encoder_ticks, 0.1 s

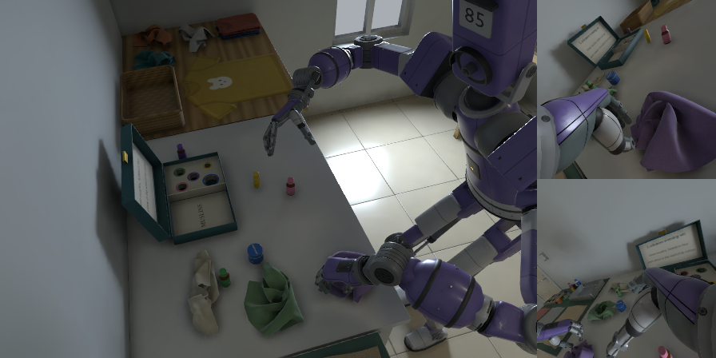R joints 54 75 -24 117 105 -35 41, 500 -184 221, 0 86 -50, 100 0 0, 96, tips 15 -12 123, 21 106 124, 4 106 125, -13 107 122. L joints 69 57 -50 117 60 -59 8, 486 163 39, 0 0 -100, -74 67 0, 26, tips 15 -26 124, 21 -67 125, 4 -67 125, -12 -68 122. Torso joints 370. Base. Camera 745 625 971, -14 -68 -72, -97 26 -5
2666,2897,1780,3382,3238,1654,2519,96,15,-12,123,21,106,124,4,106,125,-13,107,122,2838,2699,1480,3374,2735,1375,2135,26,15,-26,124,21,-67,125,4,-67,125,-12,-68,122,370,0,0,2048

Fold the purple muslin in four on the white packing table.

2666,2897,1780,3382,3238,1654,2519,96,15,-12,123,21,106,124,4,106,125,-13,107,122,2834,2698,1479,3371,2731,1379,2134,26,15,-26,124,21,-68,125,4,-67,125,-12,-68,122,370,0,0,2048
